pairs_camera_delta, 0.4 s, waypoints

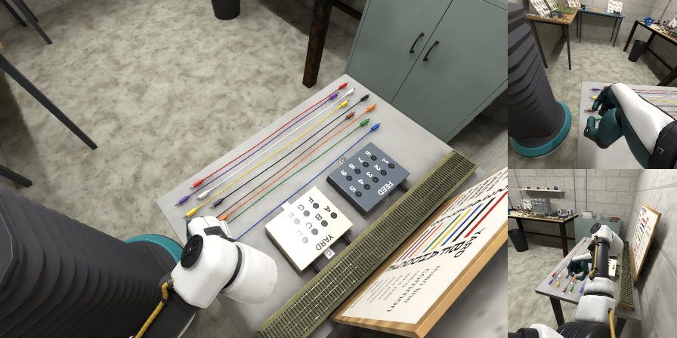R -134 174 558, -40 55 73, -31 -83 46, 5, tips 17 32 106, 18 62 107, 6 43 74, -10 40 66, -21 39 60. Base. Camera 694, -5 -47 -88

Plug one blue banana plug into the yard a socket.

position x=+1 y=+0 z=+0 rotation rx=+0.0 ry=+0.0 rz=+0.0 grip=+1 thumb thumb_x=+0 thumb_y=-1 thumb_z=+0 index index_x=+0 index_y=+0 index_z=+0 middle middle_x=+0 middle_y=+0 middle_z=+0 little little_x=+0 little_y=+0 little_z=+0 | base forward=-16 left=-64 turn_left=+8.6
